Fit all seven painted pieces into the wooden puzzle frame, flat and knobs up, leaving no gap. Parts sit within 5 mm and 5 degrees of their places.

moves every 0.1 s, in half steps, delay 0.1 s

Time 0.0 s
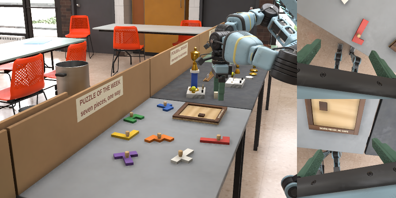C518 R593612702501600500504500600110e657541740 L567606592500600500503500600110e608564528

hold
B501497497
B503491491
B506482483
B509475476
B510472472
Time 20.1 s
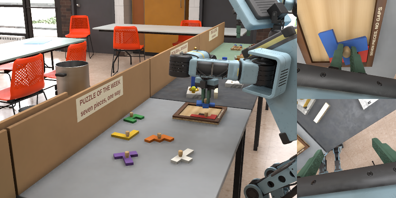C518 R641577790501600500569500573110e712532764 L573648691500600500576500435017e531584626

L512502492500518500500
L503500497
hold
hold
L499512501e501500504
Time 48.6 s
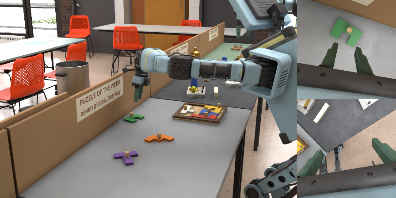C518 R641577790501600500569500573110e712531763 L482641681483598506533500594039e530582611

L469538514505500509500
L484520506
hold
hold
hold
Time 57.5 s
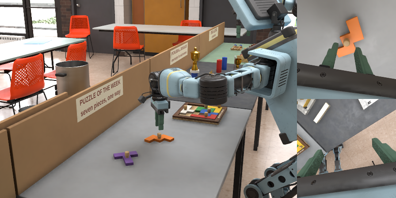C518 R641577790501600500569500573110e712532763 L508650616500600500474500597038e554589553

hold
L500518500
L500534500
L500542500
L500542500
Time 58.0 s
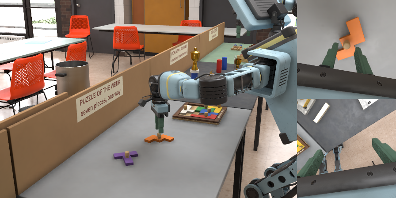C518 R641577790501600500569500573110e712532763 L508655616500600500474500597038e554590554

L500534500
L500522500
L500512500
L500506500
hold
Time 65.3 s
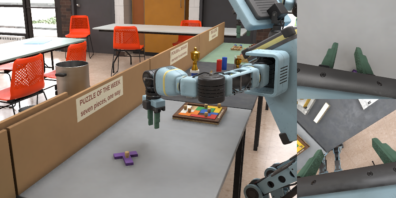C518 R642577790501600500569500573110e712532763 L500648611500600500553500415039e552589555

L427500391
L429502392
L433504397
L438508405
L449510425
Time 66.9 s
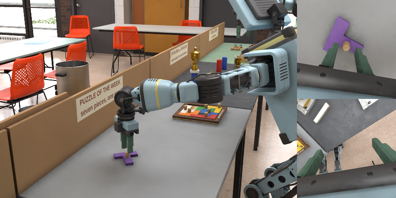C518 R641577790501600500569500573110e712532763 L475657571500600500552500414039e550590557

L500522500
L500512500
L500506500
hold
hold
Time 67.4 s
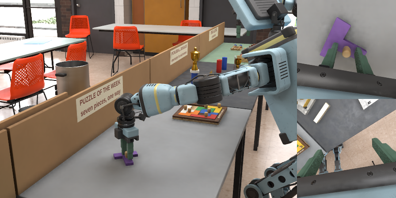C518 R641577790501600500569500573110e712532763 L475662571500600500552500415039e550591558

L500500500500500500462
hold
hold
hold
hold
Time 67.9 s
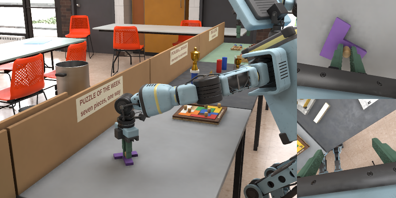C518 R641577790501600500569500573110e712532763 L475662571500600500552500415017e550591558

hold
L500480500
L502456506
L517438528500504500500
L535434555500508500500
L552450583500510500500
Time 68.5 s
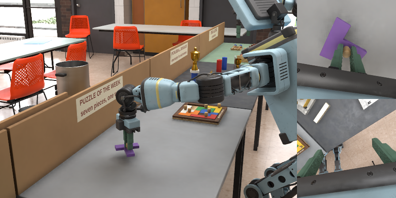C518 R641577790501600500569500573110e712532763 L478652575500600500550500413017e551589556

L562472600500512500500
L567488609499514499500
L568498611500514497500
L568502613501514499500
L568502613501516499500
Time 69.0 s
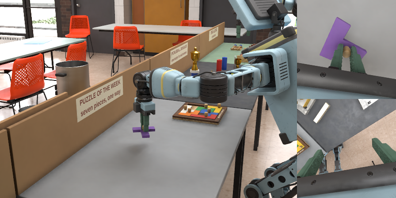C518 R641577790501600500569500573110e712531763 L494647603500600499539499408017e554588553

L568502611501516499500
L568502611501514499500
L568500611501514499500
L568500611501514499500e458506558
L567500609500514500500e456502571
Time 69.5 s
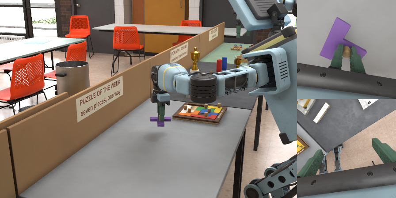C518 R641577790501600500569500573110e712531763 L513647634500600500526500403017e547590562

L565500610500516500500
L567502609501516499500
L567500609501514499500
L568500611500514500500e467510604
L568502611500514500500e473504615
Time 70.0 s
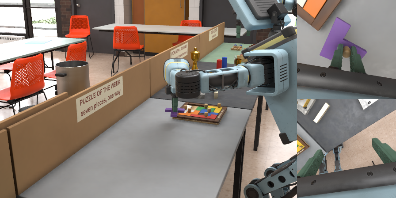C518 R641577790501600500569500573110e712531763 L531647664500600500512500401017e535593584

L567500609500514500500e481504618
L567500609501514499500e490506616
L567500609501514499500e500504620
L566502608501514499500
L562504600500514500500
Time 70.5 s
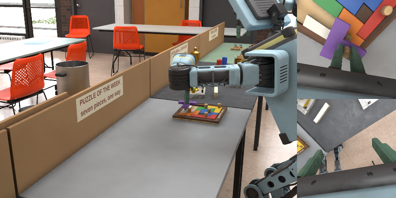C518 R641577790501600500569500573110e712532763 L549647694500600499499499400017e530594616

L554506588501512501500
L538508565503508500500
L524506540501506499500
L512502519
hold
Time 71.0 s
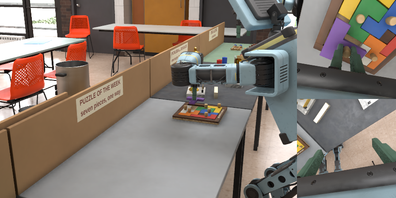C518 R641577790501600500569500573110e712532763 L560649713500600500490500400017e535596639

hold
hold
hold
L500512500
L500524500
L501532499
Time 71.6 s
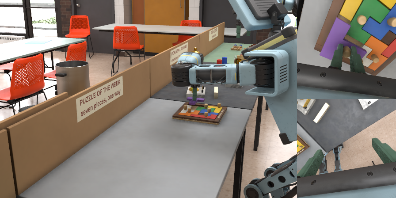C518 R642577790501600500569500573110e712532763 L560651713500600500490500400017e535597640

L501532499e503510503
L500526500e501506501
L500518500
L500516500
L500514500
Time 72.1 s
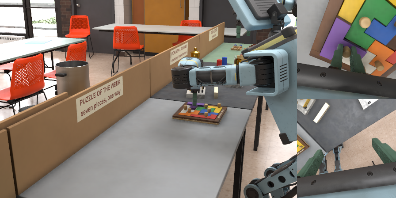C518 R641577790501600500569500573110e712532763 L560657713500600500490500400017e535600640

L500510500
L500508500
L500506500
hold
hold
L500504500500500500510
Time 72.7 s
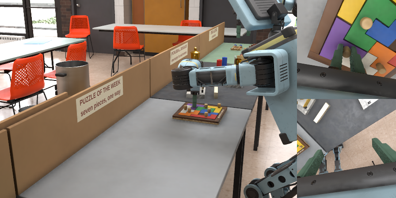C518 R642577790501600500569500573110e712532763 L560659713500600500490500400017e536601640

hold
hold
hold
L500488500
L500468500
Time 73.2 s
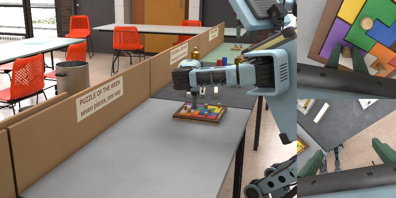C518 R641577790501600500569500573110e712532763 L560660713500600500490500400027e536601640

L499438499500500500534
L497408497
L494396490e493444493
L484404479
L478432469
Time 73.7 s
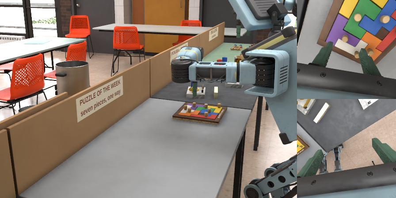C518 R642577790501600500569500573110e712531763 L559639711500600500490500400061e534592639

L478468466500500500500
L482494473
hold
hold
hold
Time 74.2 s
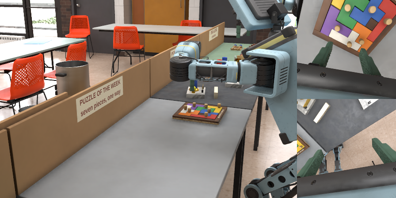C518 R641577790501600500569500573110e712531763 L555632705500600500490500400061e532588632

L499500501
hold
hold
hold
hold
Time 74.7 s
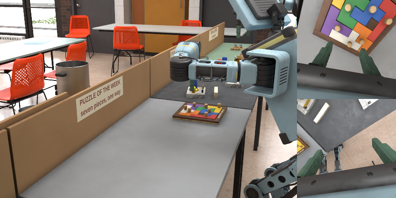C518 R641577790501600500569500573110e712531763 L555632705500600500490500400061e532588632

hold
hold
hold
hold
hold
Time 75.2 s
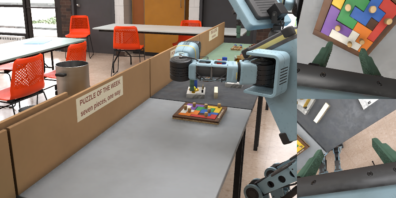C518 R641577790501600500569500573110e712531763 L555632705500600500490500400061e532588632

done
